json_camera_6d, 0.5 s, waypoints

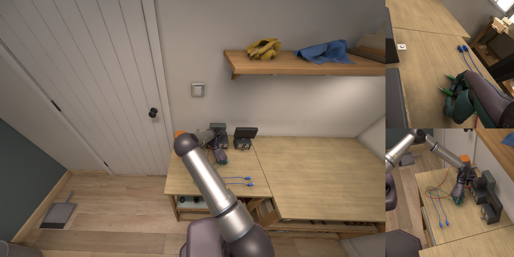R 202 227 933, 5 61 79, 62 60 -51, 6, tips 18 32 107, 18 61 108, 7 44 74, -10 40 66, -21 39 59. Base. Camera 801, 0 -73 -69
{"arm": {"position": [0.202, 0.227, 0.933], "rotation": [0.783, -0.516, 0.348, 0.620, 0.598, -0.508], "gripper": 0.006, "thumb": [0.018, 0.032, 0.107], "index": [0.018, 0.061, 0.108], "middle": [0.007, 0.044, 0.074], "ring": [-0.010, 0.040, 0.066], "little": [-0.021, 0.039, 0.059]}, "base": [0.000, 0.000, 0.000]}

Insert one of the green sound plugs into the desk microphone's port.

{"arm": {"position": [0.201, 0.228, 0.934], "rotation": [0.786, -0.514, 0.344, 0.616, 0.597, -0.515], "gripper": 0.000, "thumb": [0.018, 0.036, 0.107], "index": [0.019, 0.056, 0.108], "middle": [0.006, 0.044, 0.075], "ring": [-0.010, 0.040, 0.066], "little": [-0.021, 0.039, 0.059]}, "base": [0.000, 0.000, 0.000]}
